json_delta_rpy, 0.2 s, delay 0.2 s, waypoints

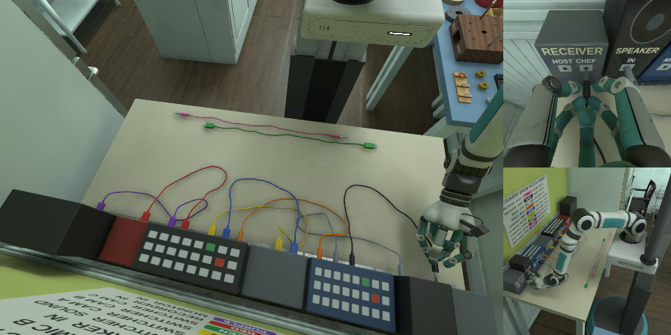R 635 340 59, 83 -2 -56, -46 -58 -67, 22, tips 0 -28 146, 27 -9 147, 6 6 145, 12 -17 93, -9 -4 145. Base. Camera 762 -85 735, -39 -15 -91, -21 97 -7

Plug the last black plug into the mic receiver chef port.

{"arm": {"position": {"x": 10.7, "y": -0.3, "z": -0.9}, "grip": 0.11, "thumb": {"thumb_x": 0.0, "thumb_y": 0.1, "thumb_z": 0.4}, "index": {"index_x": 0.1, "index_y": 0.2, "index_z": -0.8}, "middle": {"middle_x": -8.9, "middle_y": -8.1, "middle_z": -7.7}, "ring": {"ring_x": -0.1, "ring_y": 0.1, "ring_z": 0.1}, "little": {"little_x": 9.8, "little_y": 4.9, "little_z": -6.6}}, "base": {"forward": 0.2, "left": 0.1, "turn_left": 0.0}}
